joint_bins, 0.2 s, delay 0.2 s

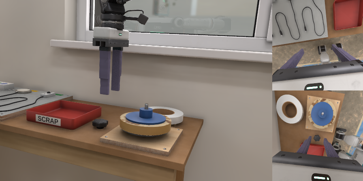R joints 99 44 -98 101 -84 87 -34, 470 -203 124, 1 0 -100, -100 -1 -1, 56. L joints 93 51 -76 127 -79 102 -102, 341 185 181, 0 0 -100, 0 -100 0, 128. Torso joints 315. Base. Camera -161 -528 253, 92 36 -18, 37 -93 6

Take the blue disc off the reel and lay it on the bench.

125 147 128 127 124 128 108 112 128 128 128 128 128 128 128 255 128 128 128 128
